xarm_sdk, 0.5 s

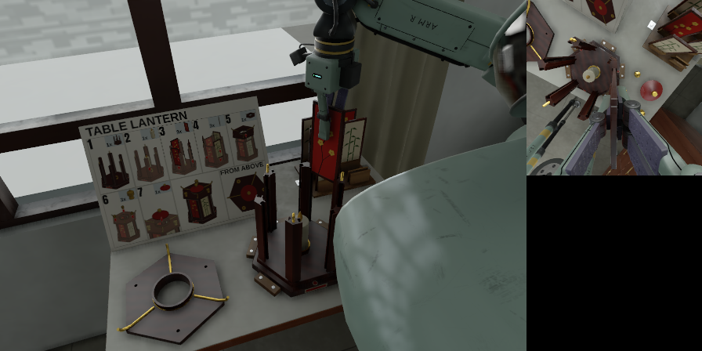R 592 -1 301, 0 0 -100, 51 -86 0, 4. Base. Camera 62 263 653, 76 -19 -62, -28 -96 -4
arm.set_servo_cartesian([592.4, -1.1, 301.4, -179.9, -0.2, 30.8])
arm.set_gripper_position(29)
base.move(0.0, 0.0, 0.0)

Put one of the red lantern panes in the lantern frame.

arm.set_servo_cartesian([592.2, -1.1, 193.6, -179.8, -0.3, 30.8])
arm.set_gripper_position(1)
